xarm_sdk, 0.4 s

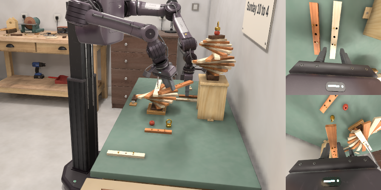R 551 -265 207, 20 45 -87, -92 40 0, 23. L 536 123 54, 0 0 -100, 27 -96 0, 44. Base. Camera 924 -1475 627, -36 87 -34, 92 39 2
right.set_servo_cartesian([550.8, -265.1, 206.8, -179.8, 29.1, -113.3])
right.set_gripper_position(178)
left.set_servo_cartesian([536.3, 122.6, 53.6, -179.9, 0.2, 15.7])
left.set_gripper_position(340)
base.move(0.0, 0.0, 0.0)

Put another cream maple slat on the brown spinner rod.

right.set_servo_cartesian([492.6, -205.0, 268.0, -180.1, 31.5, -80.6])
right.set_gripper_position(10)
left.set_servo_cartesian([536.5, 123.1, 53.5, -179.9, 0.2, 15.7])
base.move(-0.1, -0.1, 0.0)
